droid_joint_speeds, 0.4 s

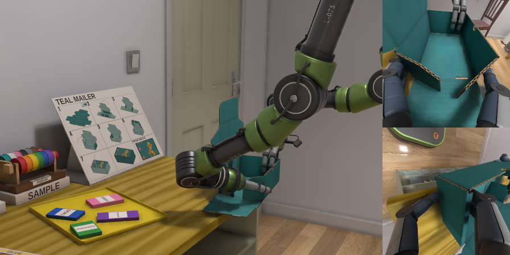R joints -1 0 84 -4 -79 -102, 448 -138 28, -9 58 -81, -23 78 58, 22, tips 0 -20 143, 12 19 145, -12 20 146. L joints 9 10 49 51 -110 -29, 430 70 38, 20 -89 -42, -98 -21 -1, 126, tips 0 80 142, 12 -78 144, -12 -79 144. Torso joints 801. Base. Camera -248 1217 478, 59 -78 -20, -80 -60 1

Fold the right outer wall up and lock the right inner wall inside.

[-0.23, -0.06, 0.48, -0.38, -0.38, 0.22, 0.73, 0.000, -0.002, 0.001, 0.000, 0.003, 0.001, 0.000, 0.003, 0.000, 0.00, 0.00, 0.00, 0.00, 0.00, 0.00, 0.00, 0.000, 0.000, 0.000, 0.000, -0.002, -0.003, 0.000, 0.000, 0.000, 0.000, 0.000, 0.000, 0.000]
